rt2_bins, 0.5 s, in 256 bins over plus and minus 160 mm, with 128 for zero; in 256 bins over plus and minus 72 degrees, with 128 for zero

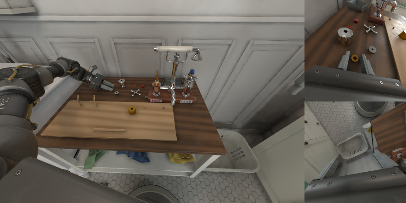R 472 -360 271, 0 0 -100, 0 100 0, 110. L 623 454 16, 26 -81 -53, -95 -31 0, 33. Base. Head 16 44. Camera 129 23 458, 69 20 -70, 27 -96 0

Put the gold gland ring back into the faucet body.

0 128 128 128 128 128 128 0 128 128 128 128 128 128 235 128 128 128 128 128
